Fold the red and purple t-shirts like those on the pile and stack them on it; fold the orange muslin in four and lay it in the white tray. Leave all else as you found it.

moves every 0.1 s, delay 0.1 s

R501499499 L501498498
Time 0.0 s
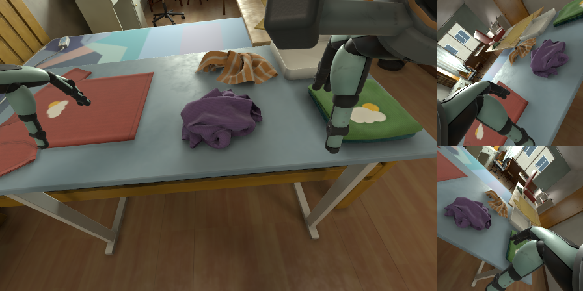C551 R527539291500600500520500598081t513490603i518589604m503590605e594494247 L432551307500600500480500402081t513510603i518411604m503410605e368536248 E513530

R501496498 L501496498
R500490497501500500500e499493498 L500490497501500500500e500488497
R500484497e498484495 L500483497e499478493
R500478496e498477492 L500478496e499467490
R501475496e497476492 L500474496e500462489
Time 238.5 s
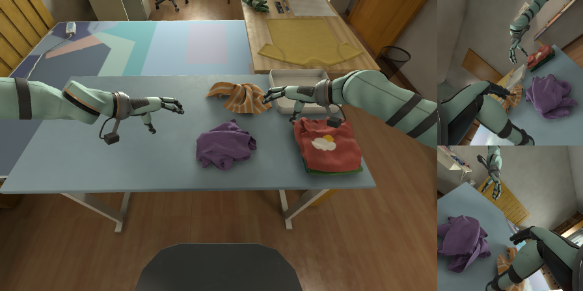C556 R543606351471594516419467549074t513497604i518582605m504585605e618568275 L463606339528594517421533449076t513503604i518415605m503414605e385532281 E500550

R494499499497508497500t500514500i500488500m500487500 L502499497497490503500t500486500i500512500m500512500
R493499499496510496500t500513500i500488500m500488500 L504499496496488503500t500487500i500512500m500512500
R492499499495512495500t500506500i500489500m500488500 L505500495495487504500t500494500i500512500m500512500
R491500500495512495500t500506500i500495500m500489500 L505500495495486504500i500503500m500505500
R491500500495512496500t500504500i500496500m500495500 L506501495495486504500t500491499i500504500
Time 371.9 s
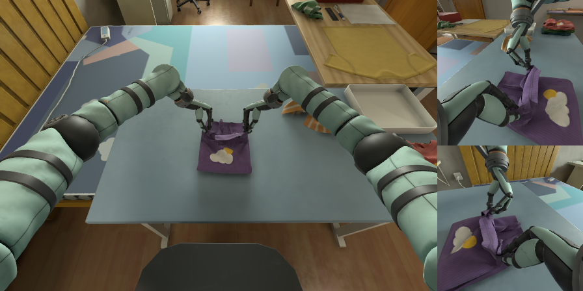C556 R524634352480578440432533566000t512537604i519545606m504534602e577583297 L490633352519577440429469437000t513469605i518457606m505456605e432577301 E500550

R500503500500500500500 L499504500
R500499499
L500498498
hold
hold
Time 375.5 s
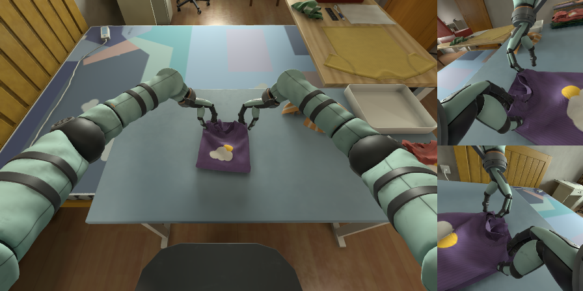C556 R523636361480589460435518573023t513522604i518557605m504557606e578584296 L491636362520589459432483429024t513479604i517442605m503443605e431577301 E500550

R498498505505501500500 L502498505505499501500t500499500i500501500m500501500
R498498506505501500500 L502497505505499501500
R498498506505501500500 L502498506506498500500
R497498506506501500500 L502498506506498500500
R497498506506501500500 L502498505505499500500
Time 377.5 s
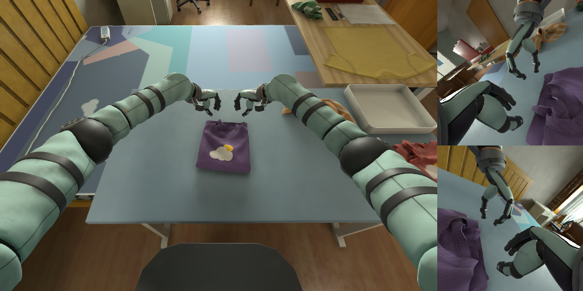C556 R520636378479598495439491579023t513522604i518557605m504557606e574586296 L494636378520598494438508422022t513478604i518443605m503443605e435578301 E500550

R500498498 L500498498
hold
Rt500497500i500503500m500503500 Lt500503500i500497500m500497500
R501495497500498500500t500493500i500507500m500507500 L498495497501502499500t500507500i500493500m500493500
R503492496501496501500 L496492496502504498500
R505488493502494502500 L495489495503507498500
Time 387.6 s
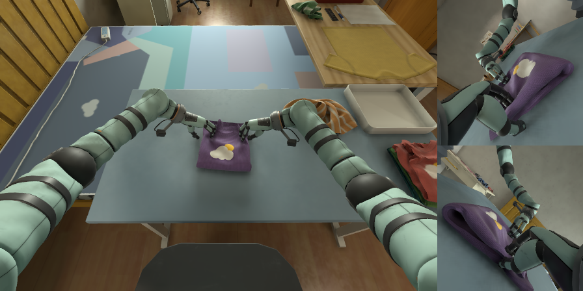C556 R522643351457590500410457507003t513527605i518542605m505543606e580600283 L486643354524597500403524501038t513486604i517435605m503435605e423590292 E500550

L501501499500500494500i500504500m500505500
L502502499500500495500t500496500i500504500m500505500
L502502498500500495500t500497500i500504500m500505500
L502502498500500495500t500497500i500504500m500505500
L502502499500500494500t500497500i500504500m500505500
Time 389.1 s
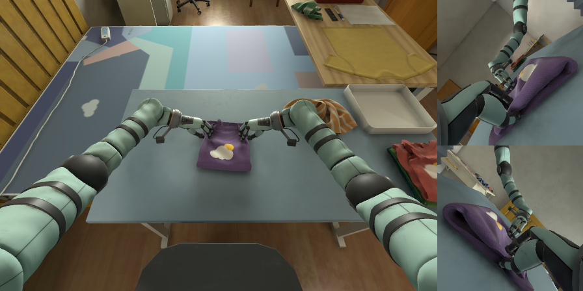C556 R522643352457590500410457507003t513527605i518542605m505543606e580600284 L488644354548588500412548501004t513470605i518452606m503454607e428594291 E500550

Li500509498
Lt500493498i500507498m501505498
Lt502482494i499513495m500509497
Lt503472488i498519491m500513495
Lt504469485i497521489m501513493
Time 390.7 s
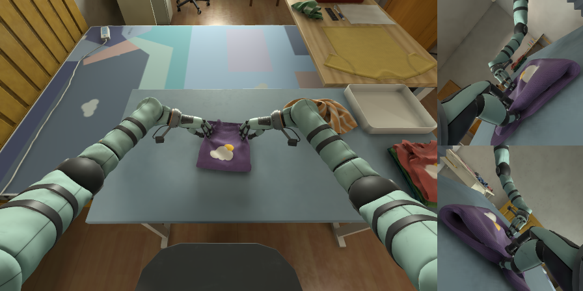C556 R522640351458590503410457507003t513527605i518542605m505543606e583601281 L488641353548588503412548501001t513469605i518455606m506455607e424596288 E500550

R500489497503500500500 L499488497
R499490498502501500500 L500489497502500500500
R499492498 L500492497502500500500
R500494498501500500500 L500495498
hold
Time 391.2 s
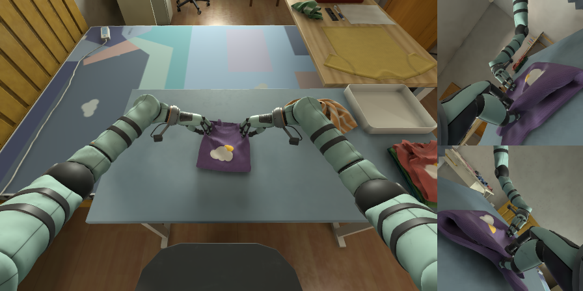C556 R522636350458590507410458506003t513527605i518542605m505543606e585601280 L488636352548587506412548502001t513469605i518455606m506455607e420596287 E500550

L500497499
hold
hold
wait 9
R500500499 L500500499
R500501499 L500501499499500500500
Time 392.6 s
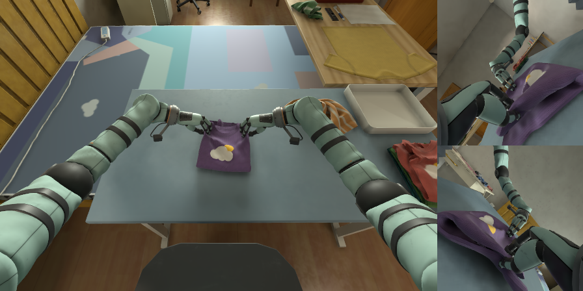C556 R522636350458590507410457506003t513527605i518542605m505543606e585601280 L488636352548587506412548503001t513469605i518455606m506455607e421596287 E500550

R500503500499499500500 L500502500499500501500
R500505500498499500500 L500504500498500501500
R500507500497500500500 L500505500498501501500
R500508499497500500500 L499506500498501502500
R500507499498499500500 L500505500498500502500
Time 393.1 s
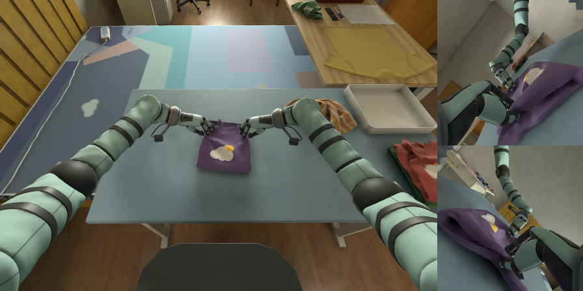C556 R522639351458590503410457507003t513527605i518542605m505543606e583601281 L488639353547588503412547502001t513469605i518455606m506455607e424595288 E500550

R500506500498499500500 L500504500498500501500
R499504500 L500503500498500501500
R499502499 L500502500
R500501499
hold
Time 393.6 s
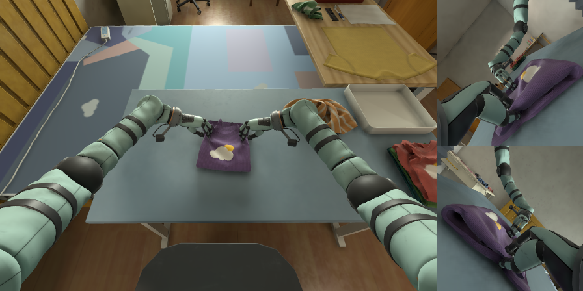C556 R522642351457590501410457507003t513527605i518542605m505543606e581600283 L488642353545589500411545500001t513469605i518455606m506455607e426594290 E500550

hold
hold
L499497499500501502500t503474488i498518491m498510494
L498495498500501503500t500493496i500501498m498497498
L498495498500500503500t499516500i500480500m498483499
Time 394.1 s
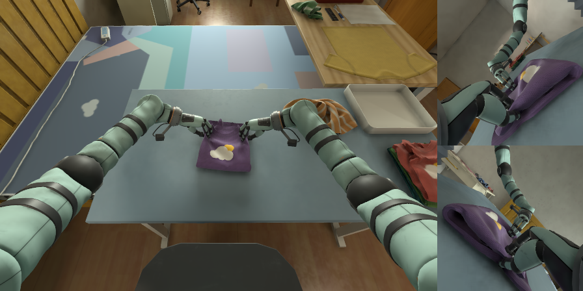C556 R522642351457590501410457507003t513527605i518542605m505543606e581600283 L488641353543590500410543501002t513468604i519455606m504454606e425594290 E500550

L497495499500499504500t499525500i499475499m500474498
L498495499500500504500t500528500i499475498m500476499
L499495498500500503500t500516500i499486499m500486500
L499496498500500503500t500505500i500495500m500496500
L498496498500500504500
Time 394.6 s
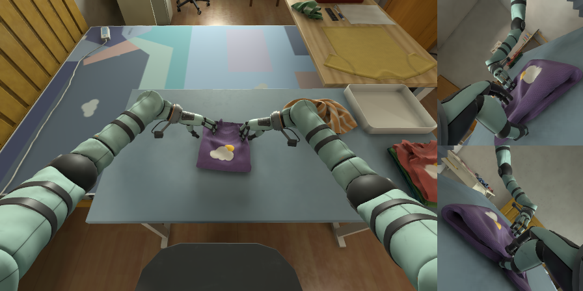C556 R522642351457590501410457507003t513527605i518542605m505543606e581600283 L487640353537593500407537500054t513494604i517428605m504428605e423593290 E500550

L498496499500500504500e497493504
L499497499500500504500
L500497498500500503500
L500498498500500503500
L500498497500500504500
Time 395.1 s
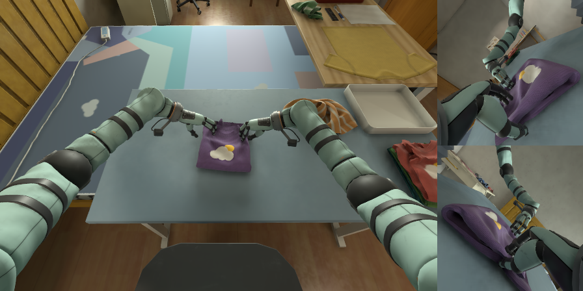C556 R522642351457590501410457507003t513527605i518542605m505543606e581600283 L486639353530595500405530500052t513493605i518428606m504428605e421590291 E500550

L501498496500500504500
L501498496501500503500
L500498495500500503500
L499499495500500504500
L500499495500500504500
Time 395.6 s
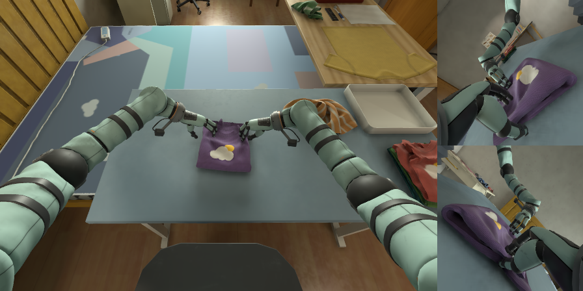C556 R522642351457590501410457507003t513527605i518542605m505543606e581600283 L486639351523597500403523500052t513493605i518428606m504428605e419590291 E500550

L501498494500500504500
L501498493500501503500
hold
L499499498500500501500
hold
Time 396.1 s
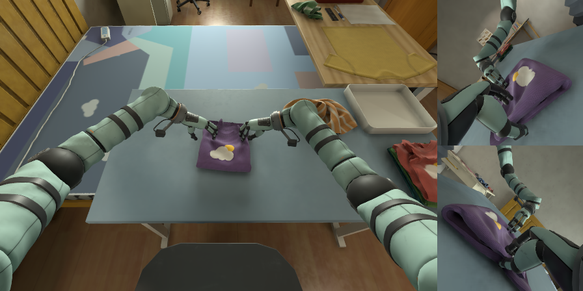C556 R522642351457590501410457507003t513527605i518542605m505543606e581600283 L486639349519598500402519501052t513493605i518428606m504428605e417589291 E500550

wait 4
L500499500
hold
hold
L500498499
hold
L500499499
L500502499
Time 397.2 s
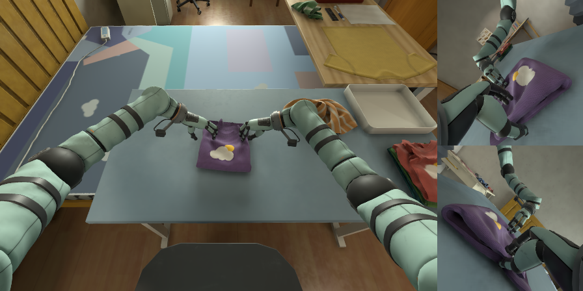C556 R522642351457590501410457507003t513527605i518542605m505543606e581600283 L487639349519598500402519501052t513493605i518428606m504428605e418589291 E500550

L500504499
L500504499
L501503499
L501503499
L500503499
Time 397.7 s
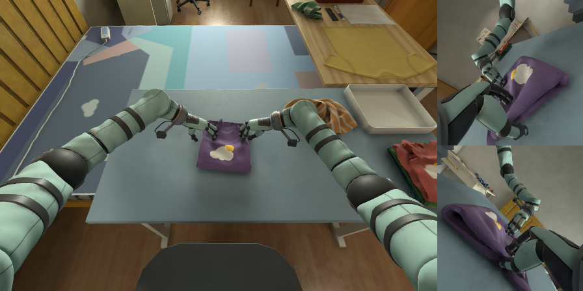C556 R522642351457590501410457507003t513527605i518542605m505543606e581600283 L487642350519598500402519501052t513493605i518428606m504428605e419590291 E500550

L500504499
hold
L500500499
hold
hold
L501501498500500502500
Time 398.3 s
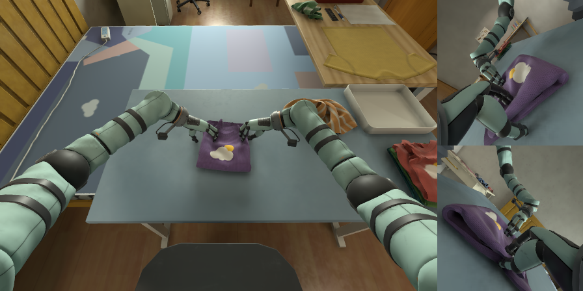C556 R522642351457590501410457507003t513527605i518542605m505543606e581600283 L487643350518598500402518501052t513493605i518428606m504428605e420590291 E500550

L501501498500500505500
L501502498500500506500
L502501498500500506500
hold
hold
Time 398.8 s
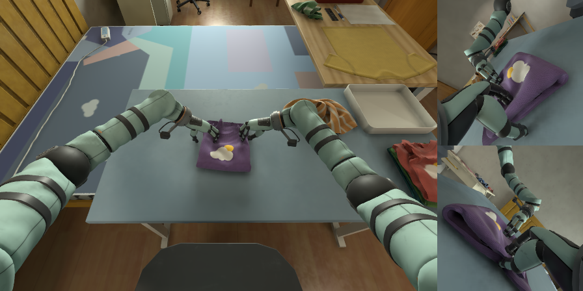C556 R522642351457590501410457507003t513527605i518542605m505543606e580600283 L488644349510600500400510501052t512493605i518428606m503429605e421589293 E500550

hold
L500501498t500495500i500504500m500505501
L501501498500500500500
L502501498500500499500t500495500i500504500m500505500
L502501499t500496500i500505500m500505500
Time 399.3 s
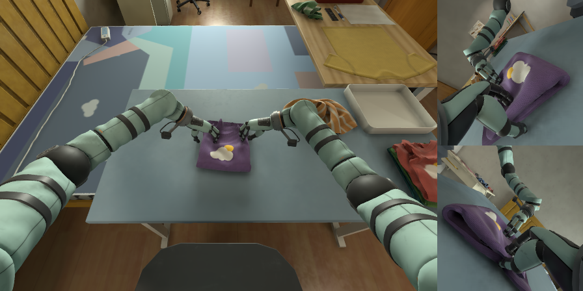C556 R522642351457590501410457507003t513527605i518542605m505543606e580600283 L488644349511599500401511501044t513489605i517432605m503432605e421589292 E500550

R499499499 L501501499500500499500t500496500i500505500m500505500
L501501498500500499500t500496500i500505500m500505500
L501501498500500499500t500496500i500505500m500505500
L501501499500500499500t500496500i500505500m500505500
L501501499500500498500t500496500i500506500m500505500
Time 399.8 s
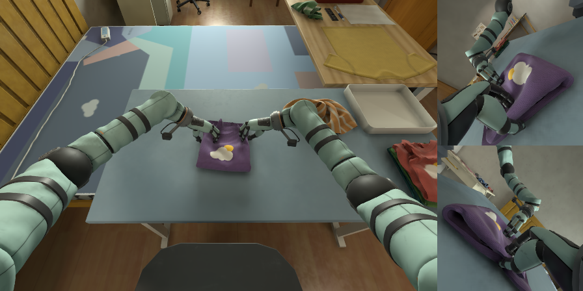C556 R522642351457590501410457507003t513527605i518542605m505543606e580600283 L489644349514599500401514500034t513484605i517437606m503438605e421590292 E500550

L502501498500500498500t500495500i500506500m500505500
L502501498500500497500t500495500i500506500m500505500
L501502499500501496500t500495500i500507500m500505500
L501502499500501496500t500494500i500507500m500505500
L501502499500500495500i500507500m500505500
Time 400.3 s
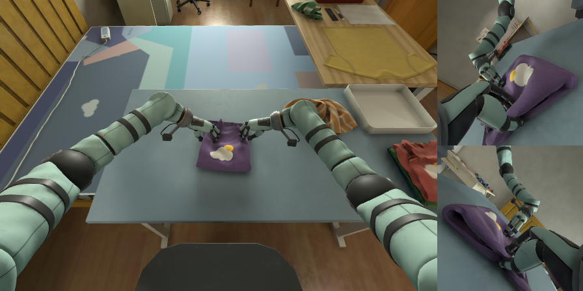C556 R522642351457590501410457507003t513527605i518542605m505543606e581600283 L491644349521598500402521501023t513479605i517444606m503444605e422591291 E500550

L501503499500500493500t500494499i500508499m500506499
L501503498500500492500t500494500i500509499m500506500
L501503498500500490500t500494500i500508499m500506500
L500503499499500490500i500507499m501505500
L500502499499500494500t500495499i500508499m501506499
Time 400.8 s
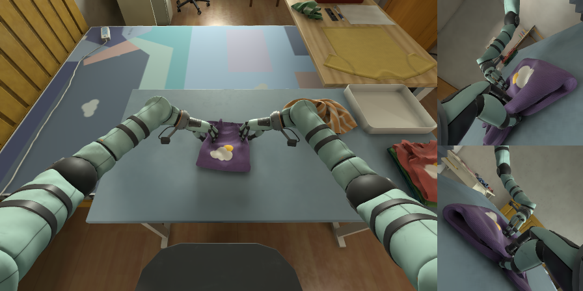C556 R522642351457590501410457507003t513527605i518542605m505543606e580600283 L491644350536593500407536501009t513472605i517451606m503450606e423595289 E500550

L501501498500500498500t500494500i500508499m500507499
Lt500499499i500505499
Li500503498m500506499
Li500502499m500507499
Lm501507499
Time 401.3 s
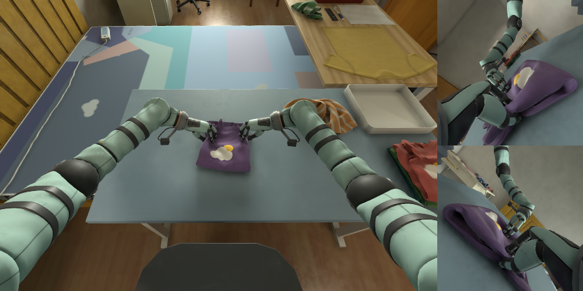C556 R522642351457590501410457507003t513527605i518542605m505543606e580600283 L492643349537593500407537501006t513474605i518455606m503455607e423595288 E500550

Lt500492498i500508497m501503498
Lt502481494i499515494m501506496
Lt503471488i497521490m501510494
Lt504468486i498522489m500511494
hold
Lt504469485
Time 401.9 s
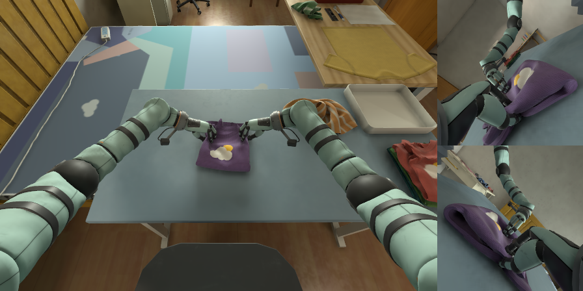C556 R522642351457590501410457507003t513527605i518542605m505543606e580600283 L492643349537593500407537501002t512473605i517458605m502457605e423595288 E500550

Lt504468485i497522488m503510495
R500498499 L499500499
R500496499501500500500 L499497498501500500500
R500493498503501500500 L500493498503499500500
R500489496504501500500 L500489497505499500500
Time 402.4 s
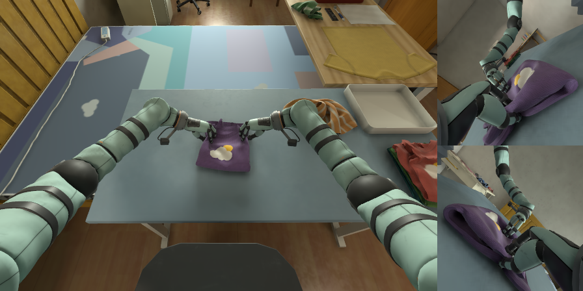C556 R522641351457590502410457507003t513527605i518542605m505543606e582601282 L492643349537593501407537501002t513473605i518458605m503457606e422596287 E500550

R500485495506501500500 L500484496506499500500
R501483494507502500500e513501492 L500481495507499499500e485497496
R500482493508502500500 L500480494508499499500m501511494
R500482492509502500500 L499481493509498500500
R500483491509501500500 L499482492509498500500
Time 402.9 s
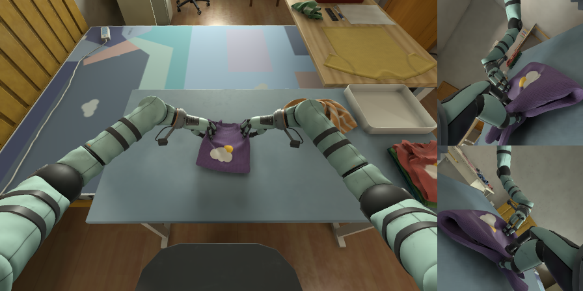C556 R522634349458590515410457504003t513527605i518542605m505543606e589603276 L492634348537592514407537503002t513473605i518459605m504457606e413595284 E500550

R500485491508501501500 L499484492508499499500
R500487492506501501500 L500487493506499499500
R500490494505501500500 L500491494504499499500
R499494496 L500494496503500500500
hold
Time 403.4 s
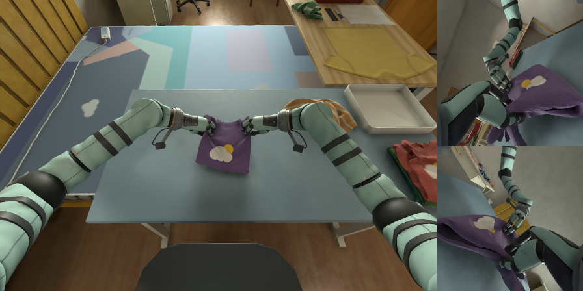C556 R522627346459587527410457501003t513527605i518542605m505543606e593604271 L492628345537589526407537505002t513473605i518459605m504457606e407595281 E500550

hold
R500498499 L500498499
hold
hold
hold
R499495499499500500500 L499495499499500499500
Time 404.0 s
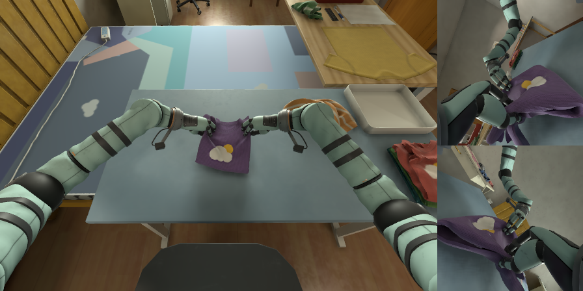C556 R522627345458587527410457501003t513527605i518542605m505543606e593604271 L491627345537589527407536506002t513473605i518459605m504457606e407595281 E500550

R499490498498499500500 L498490498498501500500
R498484498497499500500 L498484498496501500500
R498480499495499500500 L498479498495501500500
R498476499494499500500 L497475499494501500500
R497472499493498500500 L497472499493501500500
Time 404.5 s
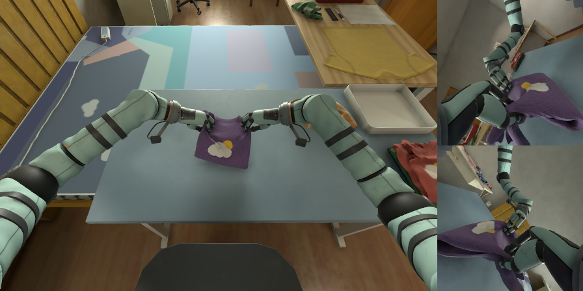C556 R521619345458589520410457503003t513527605i518542605m505543606e595599275 L490619344537591519407537504002t513473605i518459605m504457606e405590284 E500550

R497471499493498500500 L497471499492502500500
R497471499492498500500 L497471500492502500500
R497471500491498500500 L497472501492502500500
R498471501491498500500 L497472501491502500500
R498474501492498500500 L498474501491502500500
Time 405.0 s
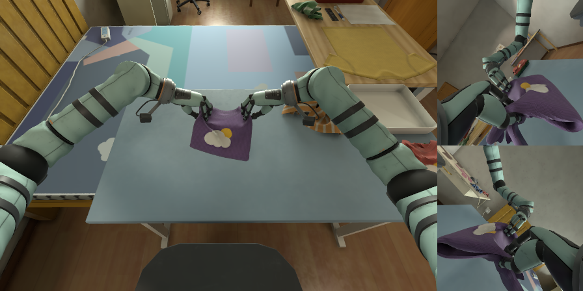C556 R520603345458591504410458506003t513527605i518542605m505543606e597589284 L489604344538593504407538501002t513473605i518458605m504457606e404580290 E500550

R498478501493498501500 L498477501493501500500
R499482501495499501500 L499482500495501500500
R499487500497499500500 L499488500497501500500
R499493499 L499493499
R500497499500500500500 L500497499499500500500
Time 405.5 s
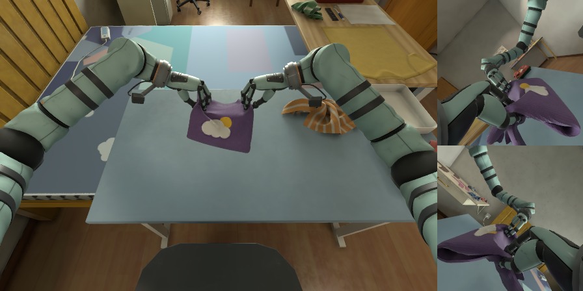C556 R519596345458590495410458508002t513527605i518542605m505543606e596584288 L488596344537593495407537500002t513473605i518458605m504457606e405575293 E500550

L500498499
hold
hold
hold
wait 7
B500498500
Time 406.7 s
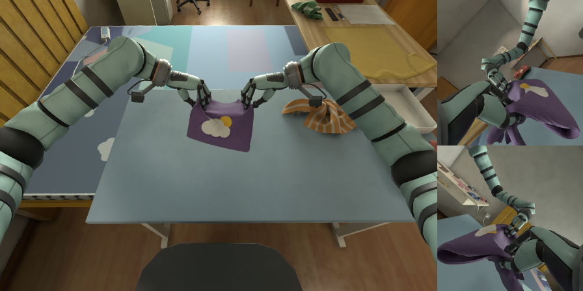C556 R519596345457590495410458508002t513527605i518542605m505543606e596584288 L488596345537593494407537500002t513473605i518458605m504457606e405575293 E500550

B499492500
R501498499 B498485500
B497478500
B497472500
B496465500
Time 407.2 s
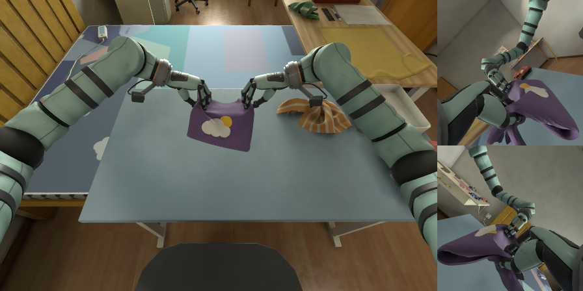C556 R520596345458590496410458508002t513527605i518542605m505543606e597584288 L489596345538592495407538500002t513473605i518458605m504457606e406575293 E500550

B495459499
B494454499
B494449500
B493444500
B493440499
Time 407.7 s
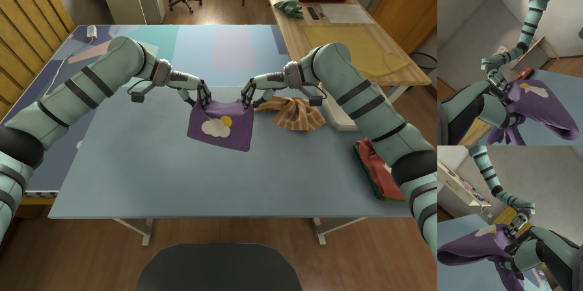C556 R519596345458591495410458508002t513527605i518542605m505543606e597584288 L489596344538592494407538500002t513473605i518458605m504457606e406575293 E500550

B493437499
B492434499
B491432499
B491430500
B492429500
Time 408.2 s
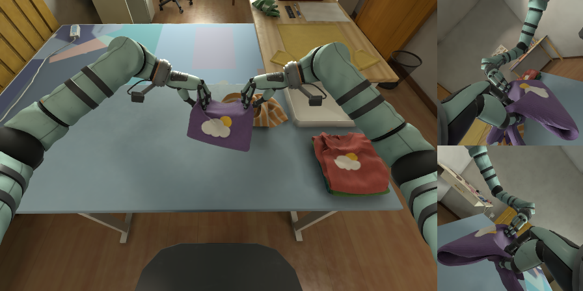C556 R519596345458590495410458508002t513527605i518542605m505543606e596584288 L488596344537593494407538500002t513473605i518458605m504457606e405575293 E500550

B492428499
B491429499
B491430500
B492432500
B492434499
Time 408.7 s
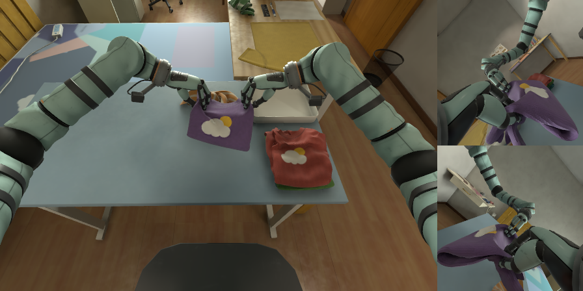C556 R519596345457590496410458508002t513527605i518542605m505543606e595584288 L488596345537593495407537500002t513473605i518458605m504457606e405575293 E500550

B492437499
B493441499
B494445499
B494449500
B494454500
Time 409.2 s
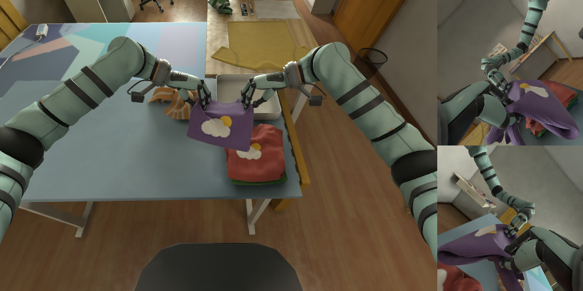C556 R519596345457590495410458508002t513527605i518542605m505543606e595584288 L488596345537593494407537500002t513473605i518458605m504457606e405575293 E500550

B495460500
B496467500
B497473500
B498479499
B498485500
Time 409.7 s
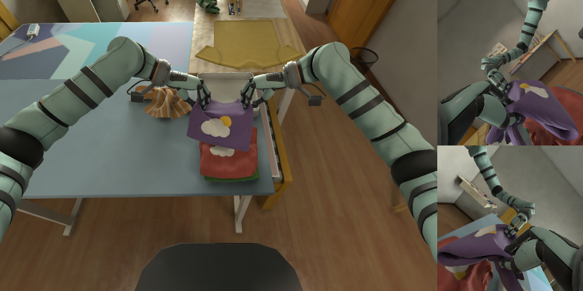C556 R519596346457590495410458508002t513527605i518542605m505543606e595584288 L488596345537593495407537500002t513473605i518458605m504457606e404575293 E500550

B499492500
hold
hold
hold
hold
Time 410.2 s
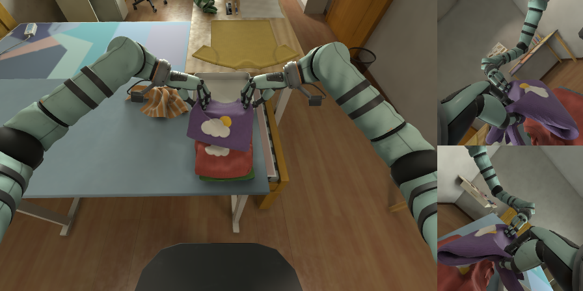C556 R519596345458590495410458508002t513527605i518542605m505543606e596584288 L488596345538593494407538500002t513473605i518458605m504457606e406575293 E500550

hold
hold
hold
hold
hold
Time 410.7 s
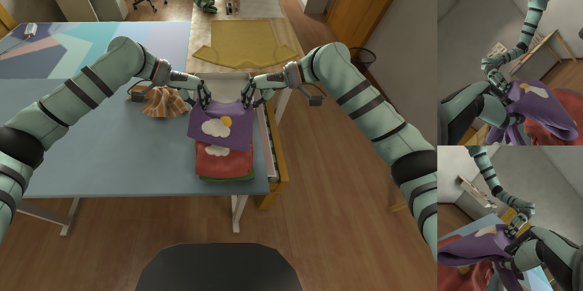C556 R519596345457590495410458508002t513527605i518542605m505543606e596584288 L488596345537593495407537500002t513473605i518458605m504457606e405575293 E500550

hold
hold
R501497497502500500500 L501497496502500500500
R501496495504499500500 L501496493504499500500
R501496493507499500500 L501496489506498500500
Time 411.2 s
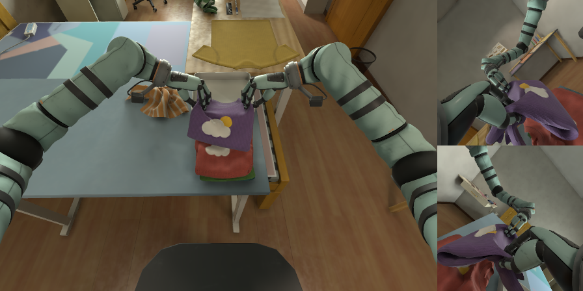C556 R519595345457590498410458506002t513527605i518542605m505543606e597584287 L488596343537593497407537500002t513473605i518458605m504457606e404575292 E500550

R501495491509499500500 L501495486508498499500
R501495489511498500500 L501495484510498499500
R501495488512497499500 L501495482512497500500
R502496487512498499500 L501496482512497500500
R502497487512498500500 L501497482512498499500
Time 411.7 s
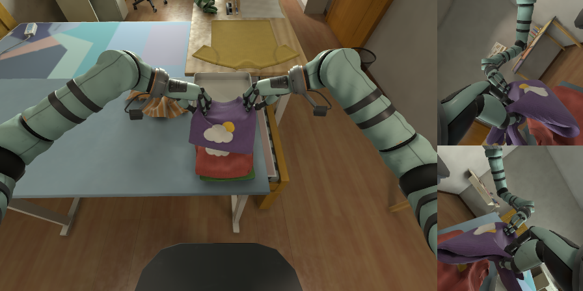C556 R520594340458589515409458495003t513527605i518542605m505543606e601587282 L489594336537591518407537502002t513473605i518458605m504457606e397577286 E500550

R501497487513498500500 L501498482512498499500
R500498486513498500500 L501498483512497499500
R500499485512498500500 L500499483512498500500
R500500485512499500500 L500500482512500500500
R500501484513500500500 L500501483512501500500
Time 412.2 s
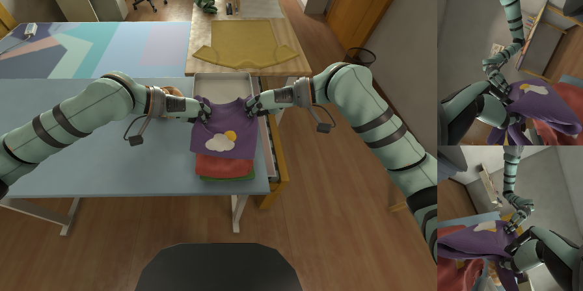C556 R520593334457583535410461483003t513527605i518542605m505543606e604593274 L490594328537584539407537508002t513473605i518458605m504457606e391581278 E500550

R500502484513500500500 L500502484512501500500
R500502485511500500500 L500502485512500500500
R500502486510500500500 L500502487510500500500
R500502489507500500500 L500501490507500500500
R500501493505499500500 L500501493505500500500
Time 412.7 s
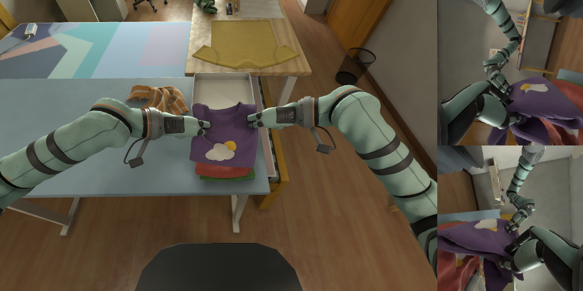C556 R521595327457575551410465476002t513527605i518542605m505543606e606599265 L490595322537575555407535515002t513473605i518458605m504457606e389587272 E500550

R500500496 L500500496
R500499498501500500500
hold
hold
hold
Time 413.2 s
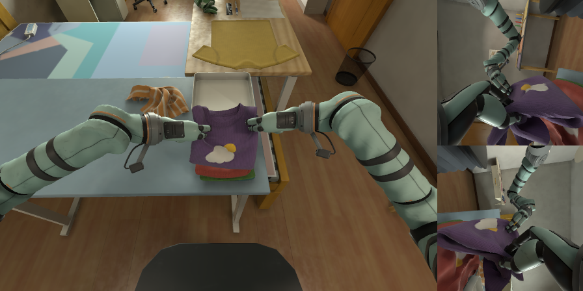C556 R521595326457573553410466474002t513527605i518542605m505543606e606600264 L490595321537574557407534516002t513473605i518458605m504457606e389588271 E500550

hold
L500498499501500500500
hold
hold
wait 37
R502498502 L502499502
